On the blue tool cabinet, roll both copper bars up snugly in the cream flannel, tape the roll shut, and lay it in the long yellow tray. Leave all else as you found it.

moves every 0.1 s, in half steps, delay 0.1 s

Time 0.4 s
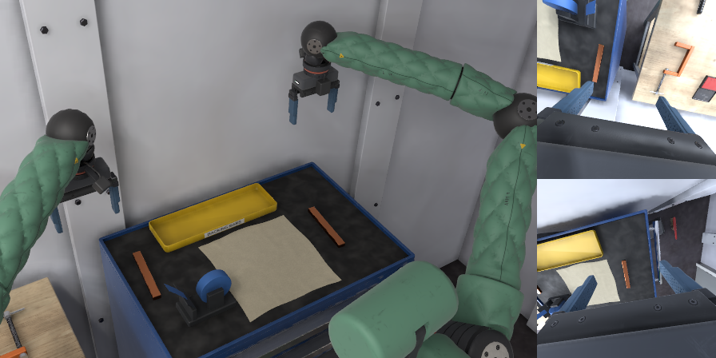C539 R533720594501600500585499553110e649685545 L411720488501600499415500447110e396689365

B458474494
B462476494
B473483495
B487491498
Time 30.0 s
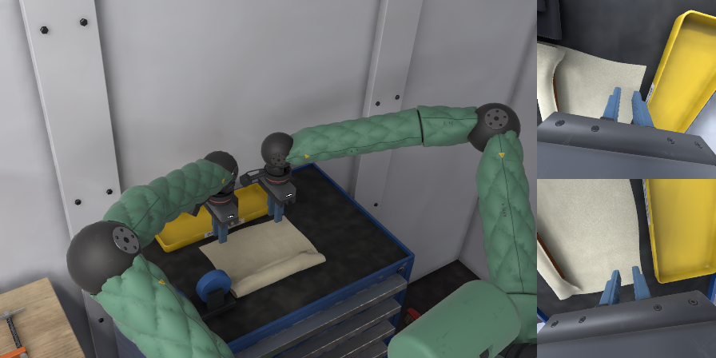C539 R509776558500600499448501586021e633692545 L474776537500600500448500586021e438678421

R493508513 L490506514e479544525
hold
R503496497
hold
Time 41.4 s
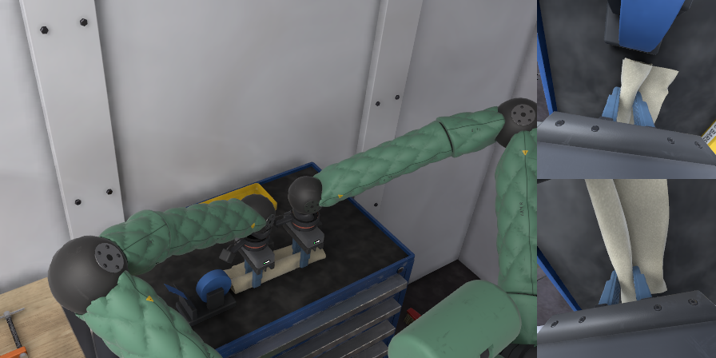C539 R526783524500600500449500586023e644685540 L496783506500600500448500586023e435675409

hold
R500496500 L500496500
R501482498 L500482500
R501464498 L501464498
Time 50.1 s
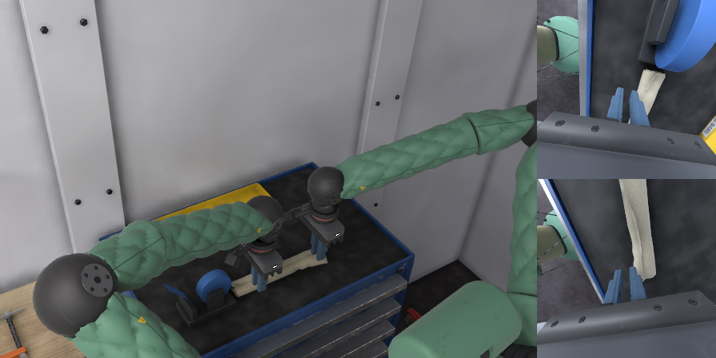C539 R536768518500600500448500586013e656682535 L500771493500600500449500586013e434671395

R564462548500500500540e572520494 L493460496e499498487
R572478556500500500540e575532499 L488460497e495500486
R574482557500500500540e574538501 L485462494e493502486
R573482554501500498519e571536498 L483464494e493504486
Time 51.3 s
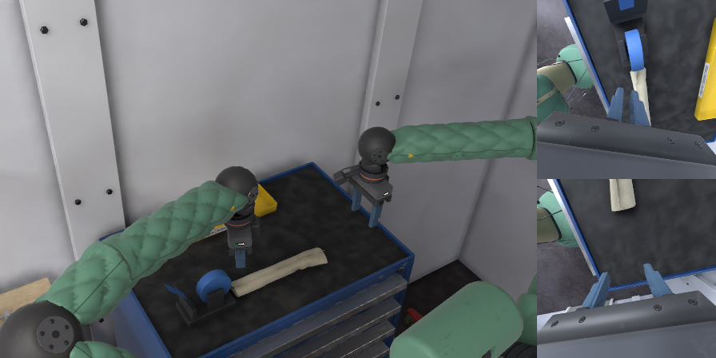C539 R564758540500600500448500585059e690693531 L488749490506600504497496600013e424679379

L472472489516592496500e453568483
R502498499 L469480486518590496500e455568482
L467486485518588496500e458568481
L465490483521588497500e460570477
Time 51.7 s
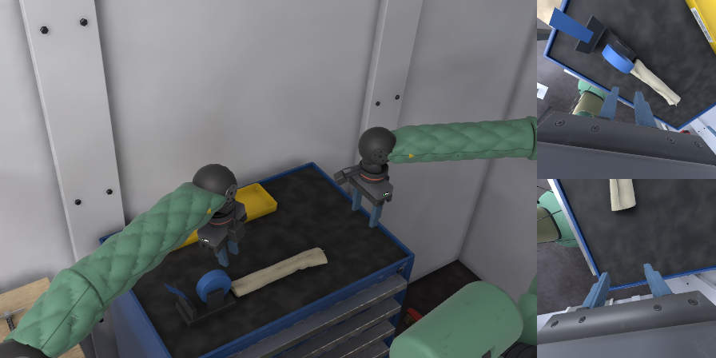C539 R565758540500600500448500586059e691693531 L482744488514599509559484579028e413693373

L465494483523588500500e465568476
L464496480525588500500e469566475
L466496481524586502500e471562476
L465496483528588503500e474562474
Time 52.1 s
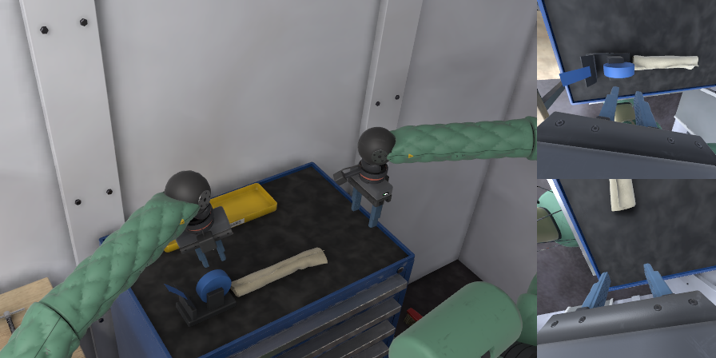C539 R565758540500600500448500585059e691694531 L474743484522596514594475524028e406707366

L465496483530588504500e477560476
L465496483532584504500e482556475
L466496481533584507500e484552473
L466496481533584507500e486550476
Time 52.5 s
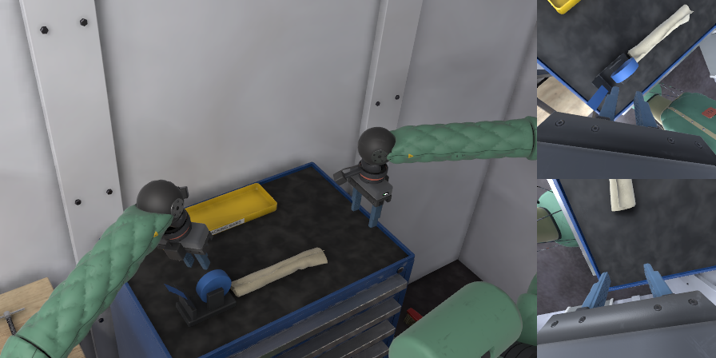C539 R565758540500600500448500585059e691694531 L466743481530594519588481458028e401719359

L467496483535582509500e488548476
L465496483539582510500e490546475
L465496483541584511500e493542473
L466496481541582511500
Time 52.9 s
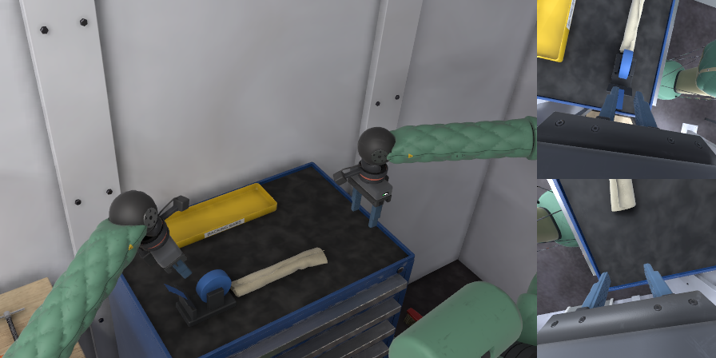C539 R564758540500600500448500585059e690693531 L458743477537590524547504412028e399730351

L468496481542578513500
L467496483544578514500
L467496483546578514500e498532477
L467498483545576516500e499528479
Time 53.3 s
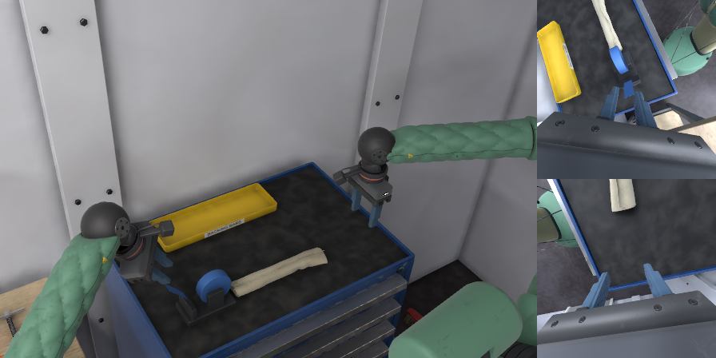C539 R564758540500600500448500585059e691693531 L450742474544585528490536407028e398739344

L469500484549576517500e500530477
L480510491551574518500e499532479
L490522497549568517500e499528487
L507528504530542512500e498518501
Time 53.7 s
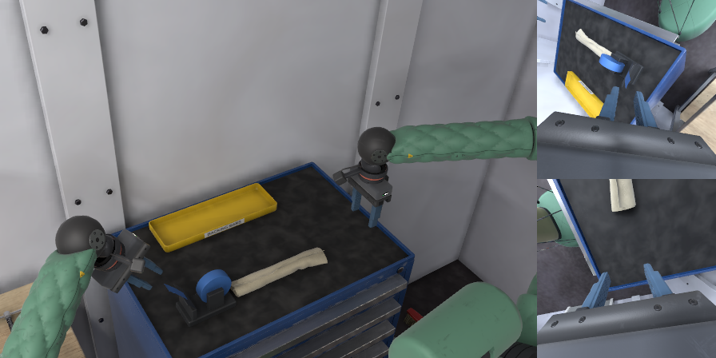C539 R564758540500600500448500585059e691694531 L444744471550580533442559444028e398745338

L516526508511516505500e497508512
L515514506e497500510
L508504502
L504496499500500500500
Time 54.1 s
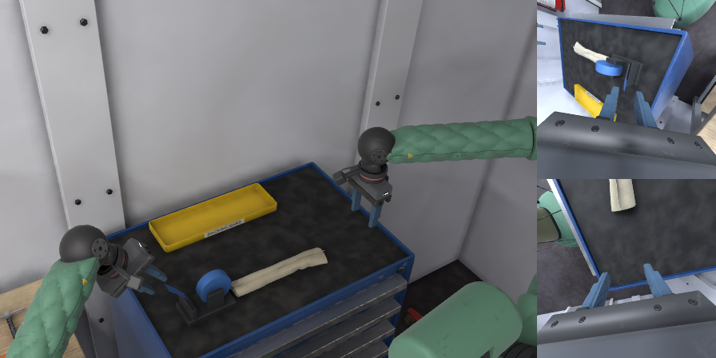C539 R564758540500600500448500585059e691694531 L446749472552579533433561458028e398748337

hold
L502496499
hold
R504498501 L504496501
L503496503
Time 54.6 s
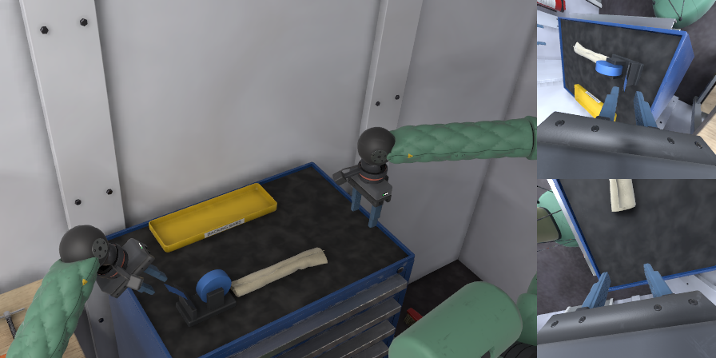C539 R564758540500600500448500585059e690693531 L446749472552579533433562458028e398747337

R504498501
hold
L504496499
hold
L510506503
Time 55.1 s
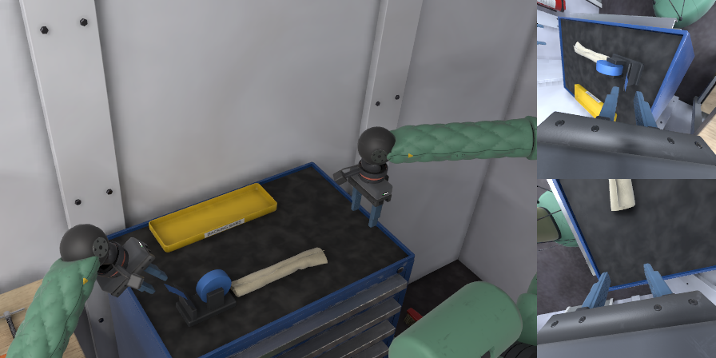C539 R565758540500600500448500585059e691693531 L446749473552579533433562458028e398747337

L521520508
L526528511
L522526510
L515514506
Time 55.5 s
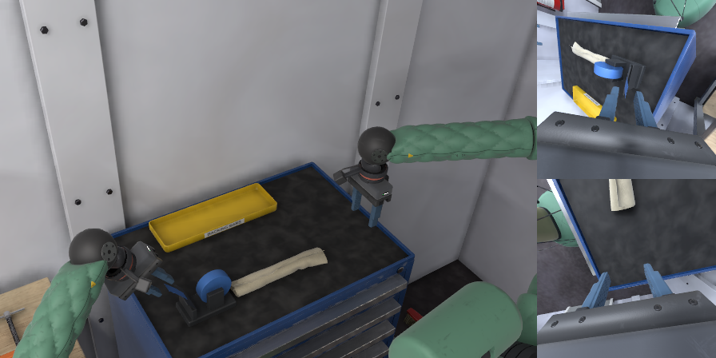C539 R565758540500600500448500585059e691693531 L450754475552579533433561458028e398748338

L508504502
hold
L504496499500500500472
hold
hold
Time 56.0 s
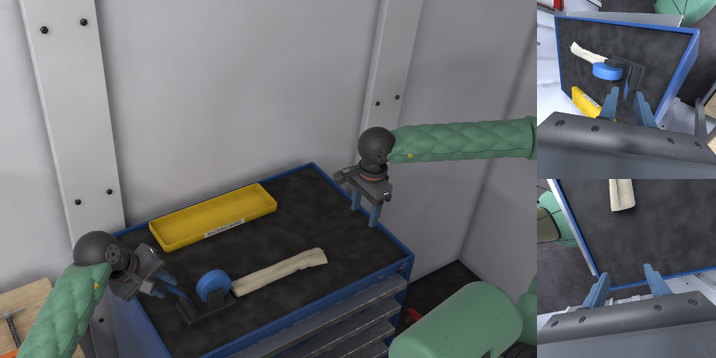C539 R565758540500600500448500585059e691693531 L451755475552579533433562458028e397749339

L502498499
hold
hold
hold
L508494502497500505500
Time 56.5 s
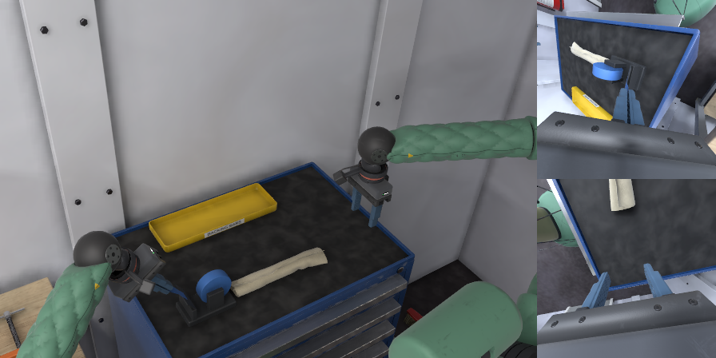C539 R565758540500600500448500585059e691693531 L451755475552579533433562458002e397749339

L513490507493500511500
L520486511489500520500
L527484515485500527500
L540486521481500534500e497446590
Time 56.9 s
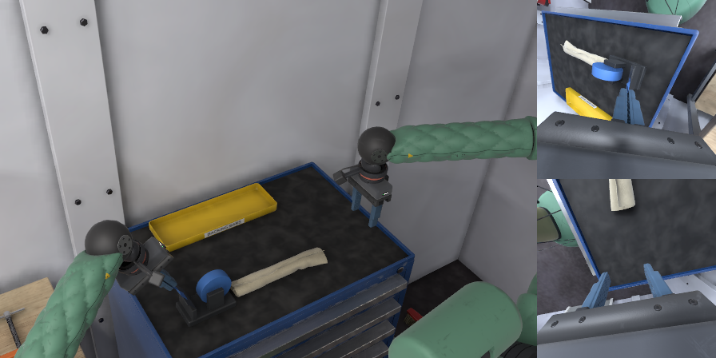C539 R565758540500600500448500586059e691694531 L453754477544586528428552454002e397746344

L545488524476500537500e502434604
L538476520476500537500
L529462516481500532500
L535452517489500520500
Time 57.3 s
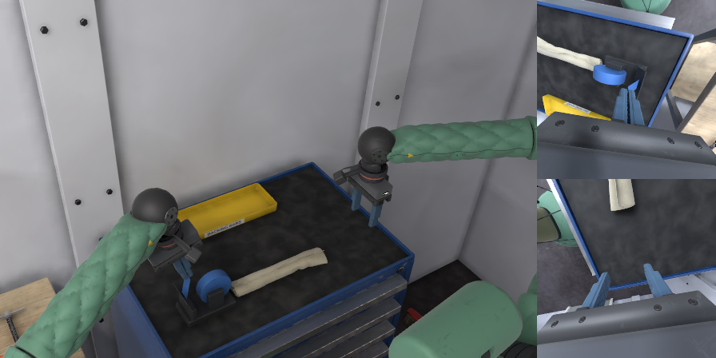C539 R565758540500600500448500585059e691693531 L461750482520597512418524448002e397733364

L545448524
L557464534e515464568
L566484540502494501500e517466569
L571500543509468506500e519464561
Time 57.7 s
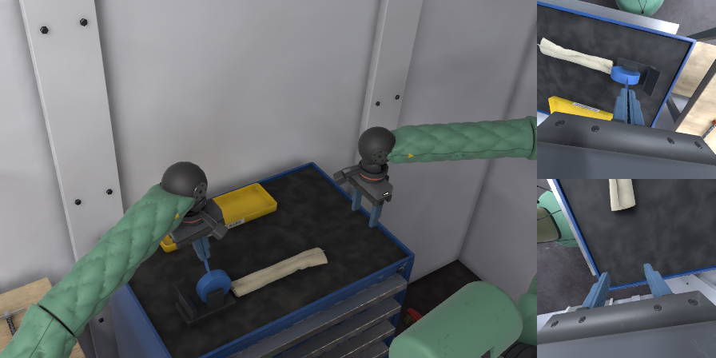C539 R565758540500600500448500585059e691693531 L471742488514599509417517447002e400723378

L569504543518442511500e524456552
L572506542524430512500e527450548
L572506542527428509500e531446554
L569512543530428504500e535450557
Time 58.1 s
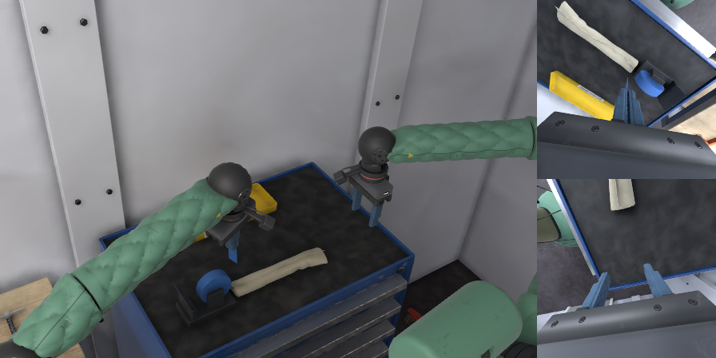C539 R565758540500600500448500586059e691693531 L486744498500597524443520420002e405713388

L567518542535430501500e538452562
L565528538537434499500
L563534535540434496500
L560542532543438493500
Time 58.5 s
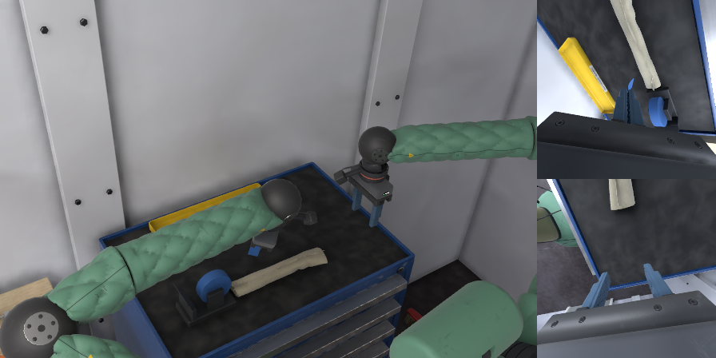C539 R565758540500600500448500585059e691693531 L500749507481588543488541410002e413701400

L554544531546440489500
L545538524551444486500e540490577
L533528515549450486500e533496564
L517512505532470490500e518502540
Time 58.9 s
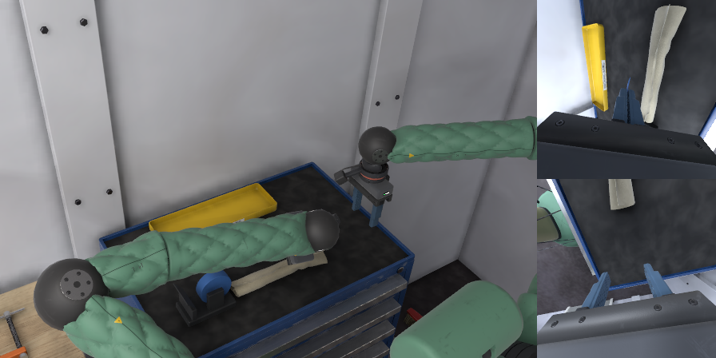C539 R565758541500600500448500585059e691693531 L511758514465573559527568432002e422696417

hold
hold
R499498496
hold
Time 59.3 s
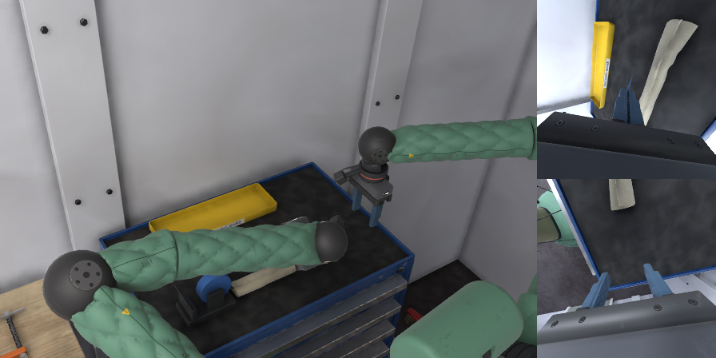C539 R565758540500600500448500585059e690693531 L512759514462568563535573442002e425695421

L501498498
L499500498
L497500495
L497498495
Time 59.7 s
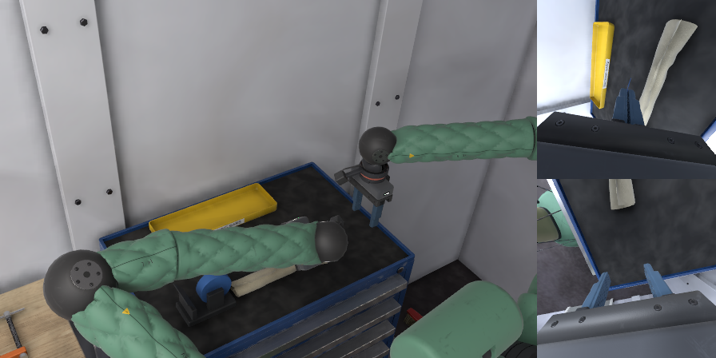C539 R565758540500600500448500586059e691694531 L512759514462568563535573441002e425695421

hold
hold
hold
L503510490
L506524483
